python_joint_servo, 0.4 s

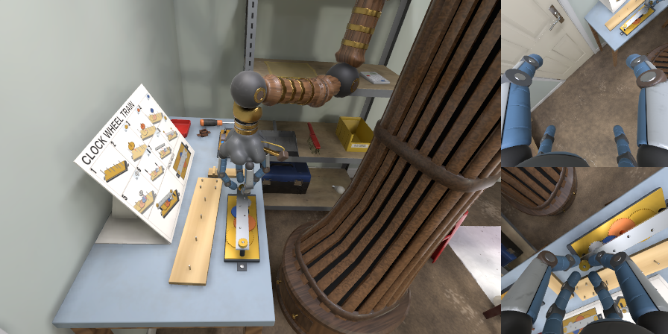R joints -9 2 -12 102 0 -103 27, 520 -73 80, 1 0 -100, 99 -11 1, 30, tips 0 -25 179, 24 0 179, 0 25 179, -25 0 179. L joints 101 50 -46 132 83 -115 86, 427 566 582, 49 -16 -86, -27 -96 2, 195, tips 0 110 179, 110 0 179, 0 -110 179, -110 0 179. Torso joints 575. Camera 720 447 575, -31 -73 -61, -94 35 6
right.servo_j([-0.154, 0.030, -0.214, 1.777, 0.006, -1.795, 0.478])
right.gripper.move(0.030)
right.move_thumb(0.000, -0.025, 0.179)
right.move_index(0.024, 0.000, 0.179)
right.move_middle(0.000, 0.025, 0.179)
right.move_ring(-0.025, 0.000, 0.179)
left.servo_j([1.757, 0.880, -0.800, 2.307, 1.456, -2.004, 1.509])
left.gripper.move(0.195)
left.move_thumb(0.000, 0.110, 0.179)
left.move_index(0.110, 0.000, 0.179)
left.move_middle(0.000, -0.110, 0.179)
left.move_ring(-0.110, 0.000, 0.179)
torso.move(0.575)

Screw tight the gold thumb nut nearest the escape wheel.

right.servo_j([-0.139, 0.030, -0.226, 1.773, 0.013, -1.793, -0.284])
right.gripper.move(0.031)
right.move_thumb(0.000, -0.025, 0.178)
right.move_index(0.025, 0.000, 0.179)
